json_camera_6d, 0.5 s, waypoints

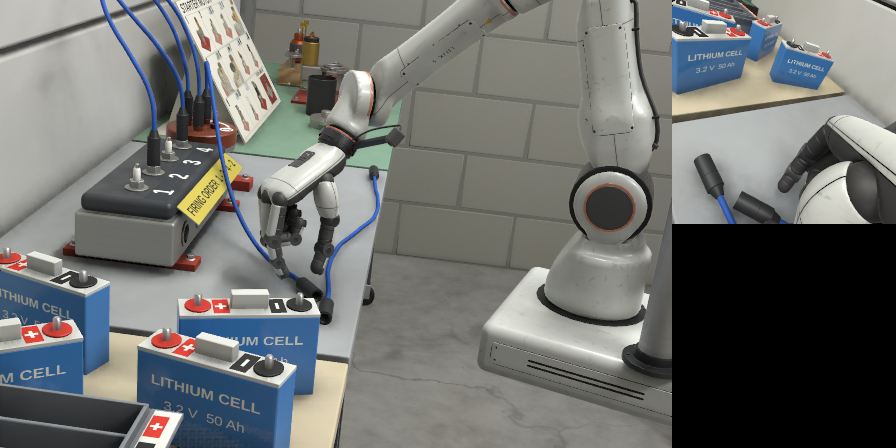R -57 64 1436, 0 98 17, -87 9 -49, 22, tips 22 36 176, 21 97 178, 9 61 105, -14 57 94, -31 56 85. Base. Camera 592, 9 -94 -34
{"arm": {"position": [-0.057, 0.064, 1.436], "rotation": [0.494, 0.150, -0.856, -0.869, 0.089, -0.486], "gripper": 0.022, "thumb": [0.022, 0.036, 0.176], "index": [0.021, 0.097, 0.178], "middle": [0.009, 0.061, 0.105], "ring": [-0.014, 0.057, 0.094], "little": [-0.031, 0.056, 0.085]}, "base": [0.000, 0.000, 0.000]}

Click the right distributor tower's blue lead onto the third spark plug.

{"arm": {"position": [-0.056, 0.089, 1.436], "rotation": [0.502, 0.135, -0.854, -0.865, 0.092, -0.493], "gripper": 0.021, "thumb": [0.021, 0.036, 0.176], "index": [0.022, 0.097, 0.178], "middle": [0.009, 0.062, 0.105], "ring": [-0.014, 0.057, 0.094], "little": [-0.030, 0.056, 0.085]}, "base": [0.000, 0.000, 0.000]}
